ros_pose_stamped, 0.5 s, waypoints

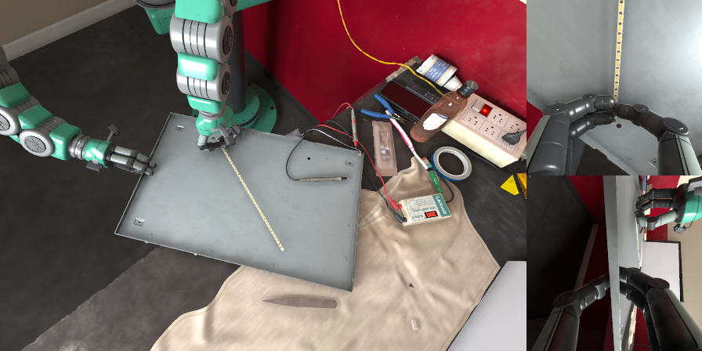R 588 -461 769, 60 72 -34, 21 26 94, 0, tips 0 -10 145, 12 6 146, -12 6 146. L 610 -261 771, 4 0 -100, 5 -100 1, 0, tips 0 10 130, 12 -7 131, -12 -7 130. Camera 978 -338 1395, -34 20 -92, 46 89 2
right_pose: {position: {x: 0.5885, y: -0.4610, z: 0.7685}, orientation: {x: 0.275, y: 0.771, z: 0.541, w: 0.197}}
right_gripper: {position: 0.0000}
right_thumb: {thumb_x: 0.0000, thumb_y: -0.0100, thumb_z: 0.1451}
right_index: {index_x: 0.0115, index_y: 0.0062, index_z: 0.1459}
right_middle: {middle_x: -0.0115, middle_y: 0.0058, middle_z: 0.1461}
left_pose: {position: {x: 0.6103, y: -0.2606, z: 0.7712}, orientation: {x: 1.000, y: 0.023, z: 0.019, w: 0.002}}
left_gripper: {position: 0.0000}
left_thumb: {thumb_x: 0.0000, thumb_y: 0.0096, thumb_z: 0.1295}
left_index: {index_x: 0.0115, index_y: -0.0072, index_z: 0.1310}
left_middle: {middle_x: -0.0115, middle_y: -0.0073, middle_z: 0.1305}

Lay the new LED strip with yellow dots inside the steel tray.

right_pose: {position: {x: 0.5889, y: -0.4599, z: 0.7685}, orientation: {x: 0.275, y: 0.771, z: 0.540, w: 0.196}}
right_thumb: {thumb_x: 0.0000, thumb_y: 0.0051, thumb_z: 0.1373}
right_index: {index_x: 0.0115, index_y: 0.0000, index_z: 0.1434}
right_middle: {middle_x: -0.0115, middle_y: -0.0052, middle_z: 0.1410}
left_pose: {position: {x: 0.6102, y: -0.2608, z: 0.7685}, orientation: {x: 0.999, y: 0.025, z: 0.023, w: 0.004}}
left_thumb: {thumb_x: 0.0000, thumb_y: 0.0054, thumb_z: 0.1263}
left_index: {index_x: 0.0115, index_y: -0.0032, index_z: 0.1289}
left_middle: {middle_x: -0.0115, middle_y: -0.0033, middle_z: 0.1285}
